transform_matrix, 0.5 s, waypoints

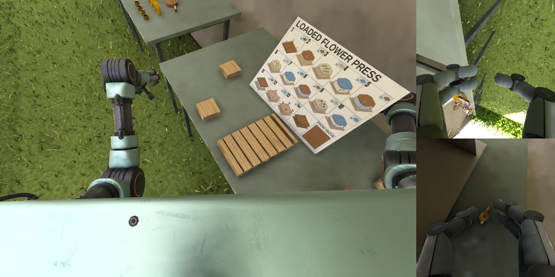R 608 -557 25, 70 43 -57, 68 -66 33, 22, tips 0 -20 145, 12 19 147, -12 19 147. L 634 231 86, 58 -1 -82, -47 82 -34, 24, tips 0 22 129, 12 -20 131, -12 -20 130. Base. Camera 116 -4 613, 45 -1 -89, -3 -100 0
right matrix: 0.236 0.677 0.697 0.608 0.615 -0.660 0.432 -0.557 0.752 0.327 -0.572 0.025; gripper: 0.022; thumb: 0.000 -0.020 0.145; index: 0.012 0.019 0.147; middle: -0.012 0.019 0.147
left matrix: -0.669 -0.469 0.577 0.634 -0.577 0.817 -0.005 0.231 -0.468 -0.336 -0.817 0.086; gripper: 0.024; thumb: 0.000 0.022 0.129; index: 0.012 -0.020 0.131; middle: -0.012 -0.020 0.130
base: 0.000 0.000 0.000

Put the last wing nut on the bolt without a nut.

right matrix: 0.236 0.677 0.698 0.609 0.616 -0.660 0.431 -0.557 0.752 0.328 -0.572 0.016; gripper: 0.021; thumb: 0.000 -0.018 0.146; middle: -0.012 0.017 0.147
left matrix: -0.669 -0.469 0.577 0.634 -0.577 0.817 -0.005 0.231 -0.469 -0.336 -0.817 0.086; gripper: 0.025; thumb: 0.000 0.021 0.129; middle: -0.012 -0.020 0.131
